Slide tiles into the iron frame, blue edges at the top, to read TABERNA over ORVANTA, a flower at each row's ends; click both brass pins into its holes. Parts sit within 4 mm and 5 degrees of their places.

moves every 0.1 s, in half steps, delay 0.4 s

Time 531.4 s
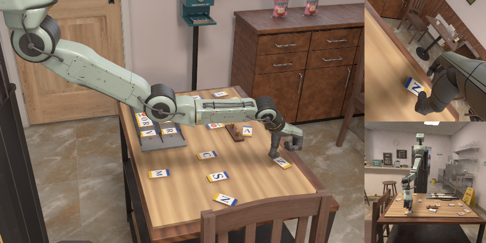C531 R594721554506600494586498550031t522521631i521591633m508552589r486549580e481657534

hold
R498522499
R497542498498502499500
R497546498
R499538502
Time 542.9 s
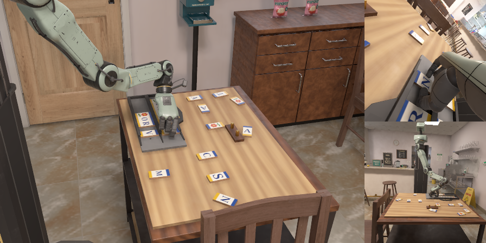C531 R487729604491600495521497402019t522531628i523582630m508554575r486552567e429648571

R499502504t500499500i500501500
hold
R499504502t500498500i500501500
Rt500498500i500502500
Rt500493501i499506500m500500501r500499501
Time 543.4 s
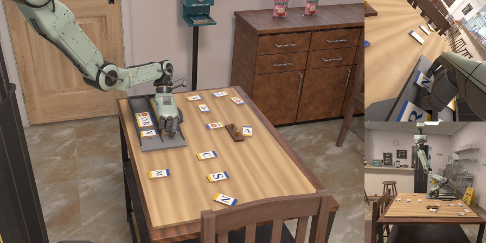C531 R487729604491600495521497402020t522530629i523583631m508554575r486552567e430648572

Rt499490502i498509502m500499506r500498506
Rt499490503i498510503m500498509r500497508
Rt500492503i499504502m500498509r500497508
Rt500494502m500500507r500499506
Rt501495502m500500505r500500504
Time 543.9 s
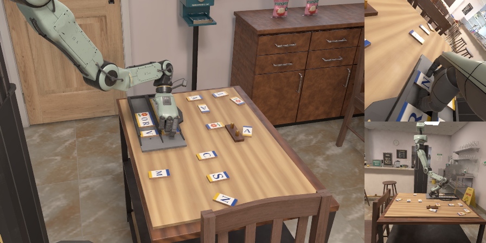C531 R487729604491600496521498402025t521526629i522587630m508554576r486551568e430648572

Rt501496502r500501503
R498504499m500500502r500500502
R498498499t501497502
R500490500t501498502
R500480500i500499500
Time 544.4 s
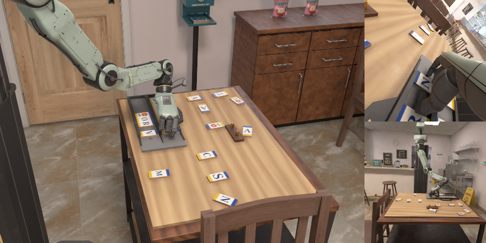C531 R487728604492600496521498402033t521519631i521591632m508553588r486548578e430648572

R500474500500498500500t500503499
R507466510500490500500t499504498
R520454524500478500500
R533452543501464498500
R542458558502450497500
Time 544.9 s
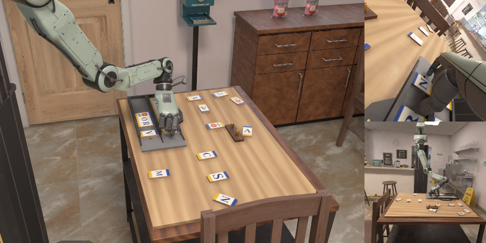C531 R487725604491600496522498402035t522518633i521592633m508553589r486548580e429649570

R549462565502442497500
R551464566502438497500
R554462569504438495500
R554462569505438496500
R553464570505438496500
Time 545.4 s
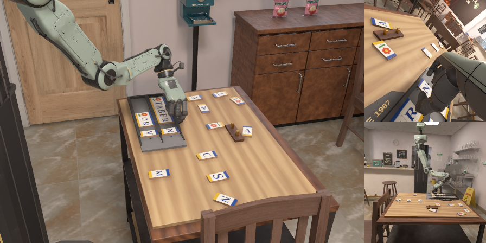C531 R497713617494600494557499418032t521521631i521592633m508553589r486548580e428647574

R553464570505438496500
R554462569507438497500
R554462569506438499500
R552466567506440499500
R552466565507442500500
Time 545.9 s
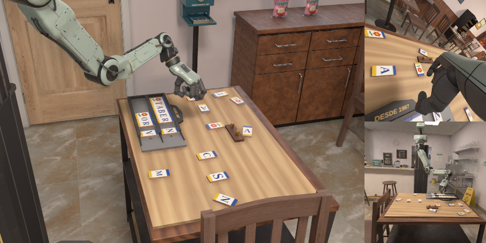C531 R512702636500600495593499464032t521521631i521592633m508553589r486548580e431645577

R541472552506454499500
R527482534506470499500
R513492517506482499500
R505496504
hold
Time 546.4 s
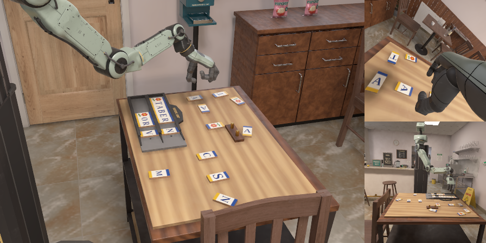C531 R525693654501600498599499517032t521521631i521592633m508553589r486548580e439638580

R500500500
hold
R500506500
R500516500e502514501
R500528500e502530501
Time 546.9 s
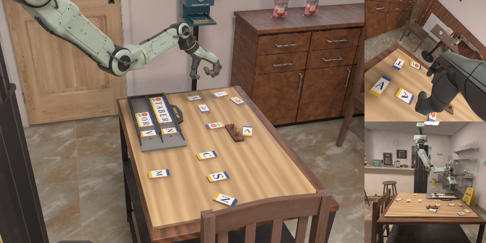C531 R527692656501600501597498525032t521521631i521592633m508553589r486548580e441638580

R500540500e502538501
R500548500e500538500
R500544500e500538500
R498538499e502538501
R500536500e502536501
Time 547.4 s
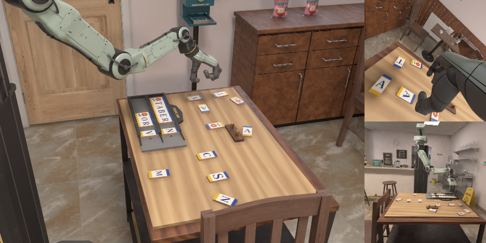C531 R527698656501600501597498524032t521521631i521592633m508553589r486548580e441643580

R500538500e502536501
R500534500e500538500
R500536500e500538500
R498538499e500538500
R498536499e500538500
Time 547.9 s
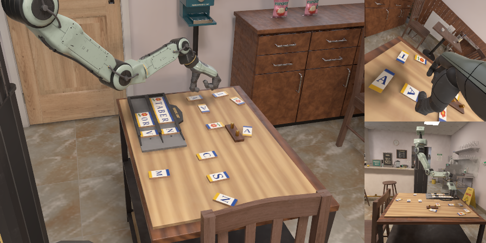C531 R527709657501600501597498524032t521521631i521592633m508553589r486548580e441651580

R500534500e502538501
R500528500e502538501
R500516500e502528501
hold
R500498500500500500500
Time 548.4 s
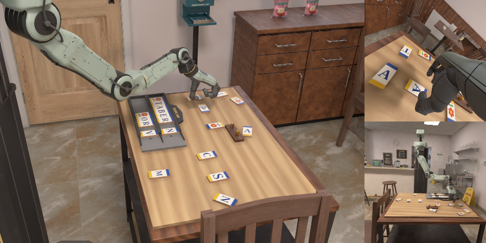C531 R527720657501600501597498524032t521521631i521592633m508553589r486548580e441664580

hold
hold
R500504500
R501524498
R500542497498502499500
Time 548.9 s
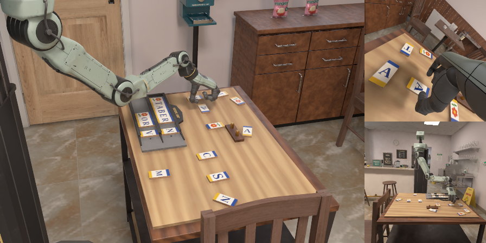C531 R527722657501600501597499524032t521521631i521592633m508553589r486548580e441667580

R500544497
R500536500
R500526500
R500518500
R498516499
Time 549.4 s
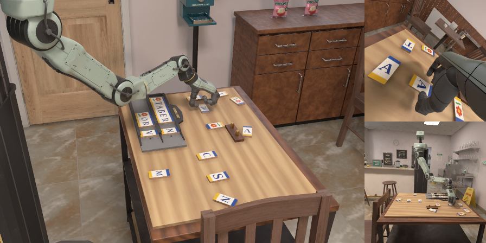C531 R527728656502600500597499524032t521521631i521592633m508553589r486548580e441667580

hold
Rt501500501
hold
Rt502501499i501498499
Rt502505498i501495498
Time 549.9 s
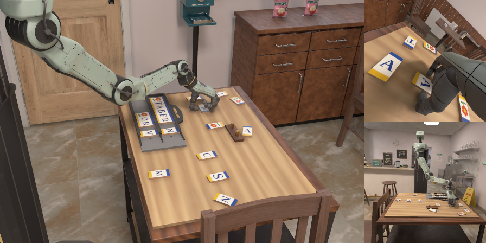C531 R527731656502600501597498523031t521522630i521591632m508553589r486548580e441667581

hold
Ri501495500
Ri500496501
Rt500504501i500496501
Ri500496501
Rt500504501i501496501
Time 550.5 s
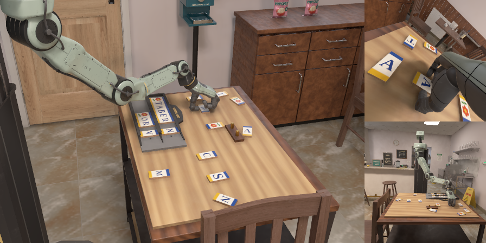C531 R527732656502600501597498523026t522525628i522588630m508553589r486548580e441667581

Ri501495500
Rt500499500i500499500
Rt500502499i500497499m500500498r500500498
Rt501505498i501495498m500500496r500500496
R498508496t501507498i501494498
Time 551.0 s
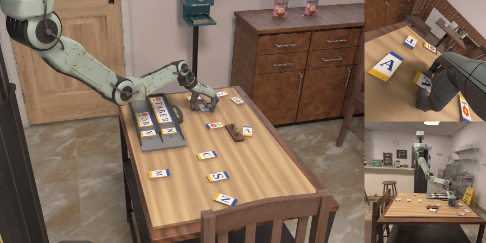C531 R527732657502600501597498523020t522528629i523583630m508553589r486548580e441667581

R498498496t501507498i501493498m500500496r500500496
R500486497t500506499m500500496r500500497
R500476500m500500496r500500497
R498470499m500500496r500501497
R494460491500494500500
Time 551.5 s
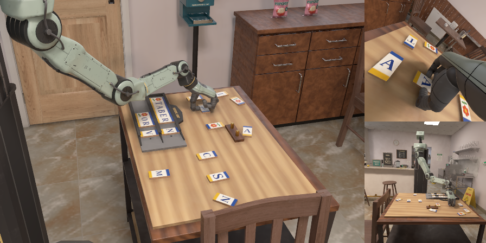C531 R527732656502600500597498524018t523530628i523582630m508553585r486548575e441667580

R488454482500488500500m500500496r500501497
R476466465500480500500
R466480451500472500500m500501497r500501497
R458490438500466500500
R451494428499458502500
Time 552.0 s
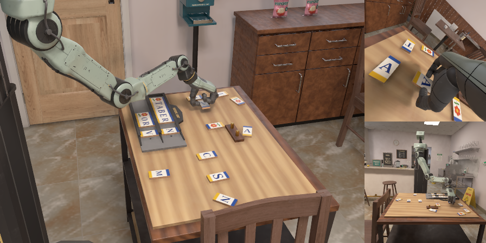C531 R526724655502600500596498527018t523530629i523582630m508553580r486549571e440669579

R444500417499452502500r500502499
R437502410500448503500
R433502405500446503500
R433502402499444502500
R433502402499442502500
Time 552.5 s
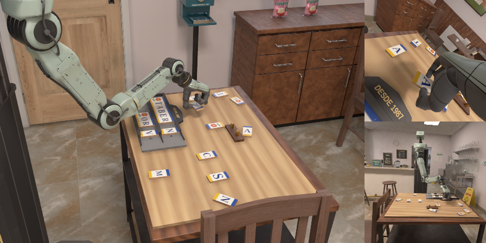C531 R513719637503600501580497559019t523530629i523582630m508554576r486551568e428684558

R431502404498444503500
R433502402498444503500
R433504402499442504500
R431504404499444504500
R435510409498446503500
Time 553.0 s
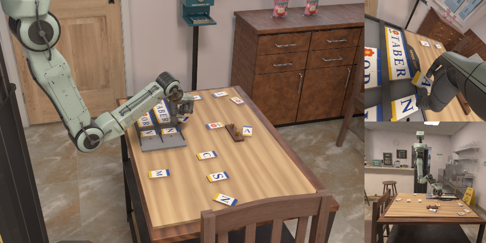C531 R495719610502600502539497592019t523530629i523582630m508554576r486552567e415691540

R442516416498450503500
R457516437498464503500
R472514460498476503500
R487510481
hold
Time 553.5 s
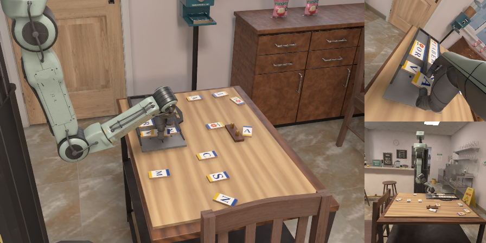C531 R476721585501600503488497599019t523530629i523582630m508554576r486552567e406693532

hold
R500500500
R498502499
R497514500
R496524502
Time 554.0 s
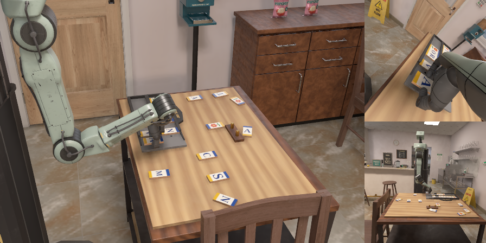C531 R473723579500600502478498598019t523530629i523582630m508554576r486552567e405693531

R498524503
R498518506498498499500
R496510512
R495506521500500500500
R493504534
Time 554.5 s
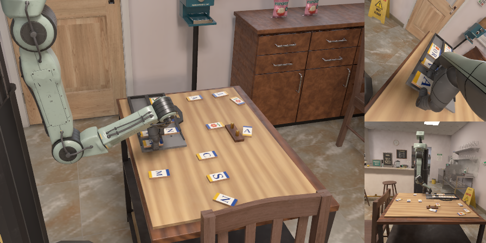C531 R472727580499600502478498598019t523530629i523582630m508554576r486552567e404693531

R489504546
R489506553
R489504553
R487504552
R487504549
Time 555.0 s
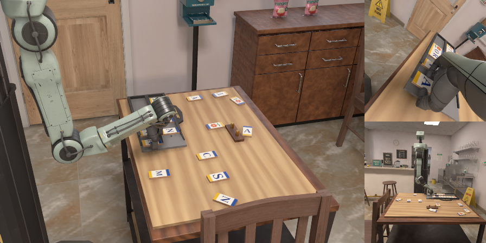C531 R470729587499600501477499597018t523530629i523581630m508554576r486552567e404693532

R491504530
R497504510
hold
hold
R500500500
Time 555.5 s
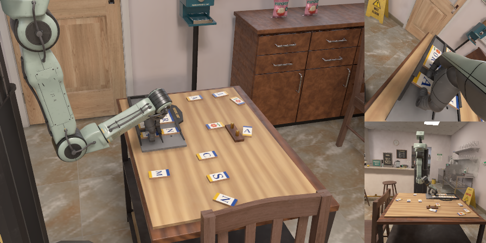C531 R467729600499600501477499597018t523530628i523581630m508554576r486552567e405693534

hold
hold
hold
R500500500
hold
hold
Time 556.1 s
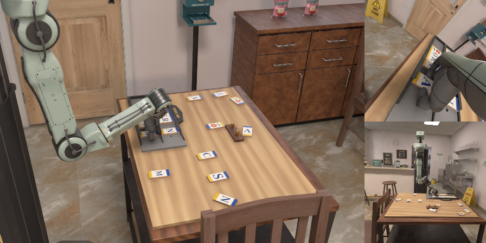C531 R467729600499600501478499597018t523530629i523582630m508554576r486552567e405693533

hold
Rt500504498i501495499
R500502500t500501500i500498500
R501504498t500499500i500501500
hold
Rt500498500i500501500
R500504500i500501500
Rt500496500i499504500
Rt499492502i498509502m500499504r500498504
Rt498491503i498510503m500500507r500499506
Rt498491504i498510504m500500507r500499506
Rt499493503i498508503m500500507r500499506
Rm500499506r500498505
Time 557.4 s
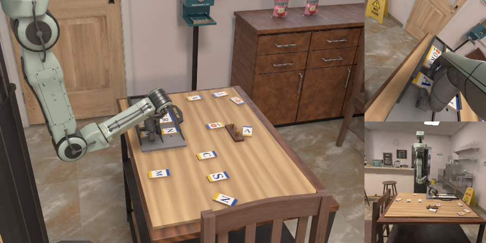C531 R467729600499600501477498597022t522528628i523583629m508554576r486552567e405693533

Ri499505502m500499505r500498505
R500508500
R500506500t500497502i499503502
R500498500i499502502r500500501
R501488498t501498502
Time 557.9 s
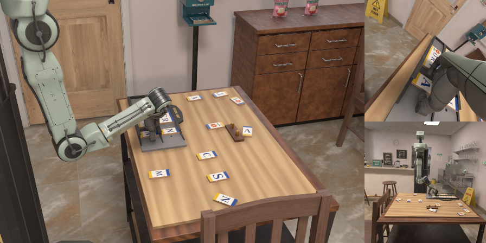C531 R467728600500600502477498597034t521520631i521593632m508553588r486549577e405693534

R501480498i500499500
R504474495500502500500t501503499i501496499
R515468479500506500500t500504498i501496498
R530470458500510500500
R549480432500514500500
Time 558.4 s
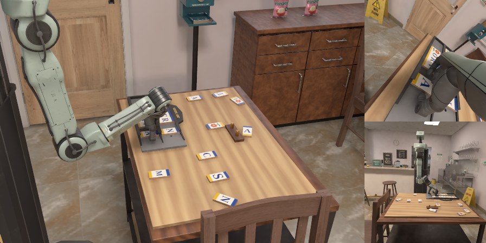C531 R467727600499600501478499597037t521517633i521596634m508552589r486548580e406693534

R563492412500518500500
R569498402500520500500
R570500400497522500500
R571500401497522500500
R571502401497522500500
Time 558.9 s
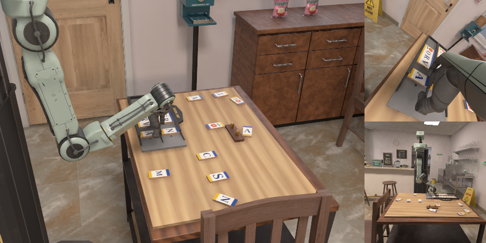C531 R474720591500600502485498599031t521521631i522591632m508552589r486548580e408693533

R573500399498522499500
R573500399498522499500
R571500401496522499500
R571500401496522499500
R571500401498522499500
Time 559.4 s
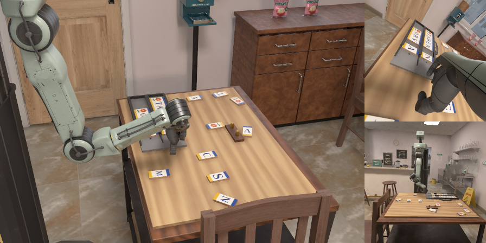C531 R495720561499600503507497600031t521521631i522591632m508552589r486548580e419691528

R571500401498522499500
R570500400497522498500
R570502400497522498500
R569504404498522499500
R562506414498520499500
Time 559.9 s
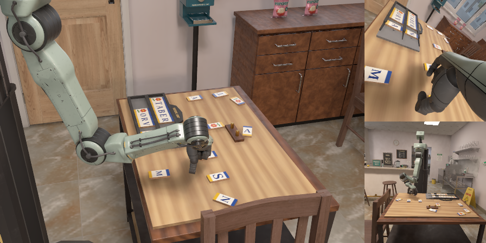C531 R515719533500600503528498596031t521521631i522591632m508552589r486548580e433686519

R546508437498514499500
R530508462498508499500
R514504483497504498500
hold
hold
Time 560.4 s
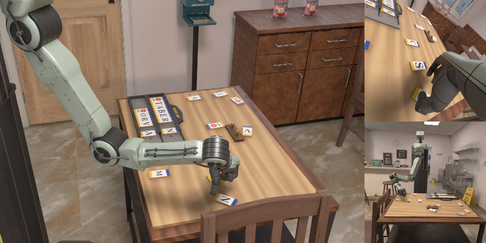C531 R531720509500600502545498589031t521521631i522591632m508552589r486548580e444680509

hold
R499524502
R499546502503500500500
R499546502
R500536500
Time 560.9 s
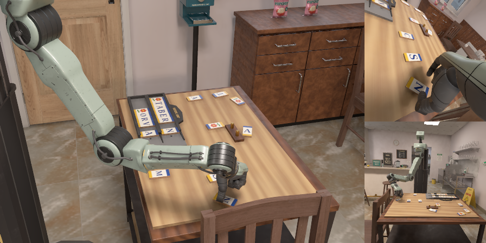C531 R535721504501600501548499587031t521521631i522591632m508552589r486548580e446677507

R500526500
R500518500
R499514502
hold
hold
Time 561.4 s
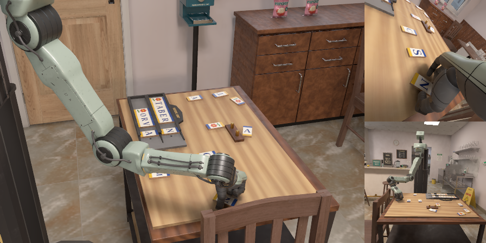C531 R535731504501600502548497588031t521521631i522591632m508552589r486548580e445678507

Rt500503499i500496499
Rt501504499i501494499
hold
Rt501503500i501496500
Ri500495500
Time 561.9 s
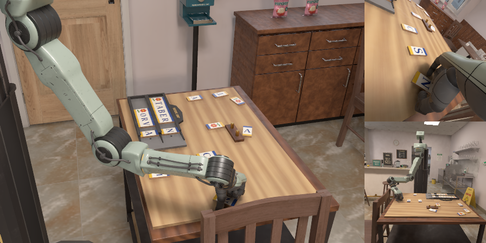C531 R535732504502600502549498587031t522522630i522592632m508552589r486548580e445678507

Rt500504500
Rt500504500i500495500
Rt500504500i500496500
Rt500504501i500496501
Rt501500500i500499500
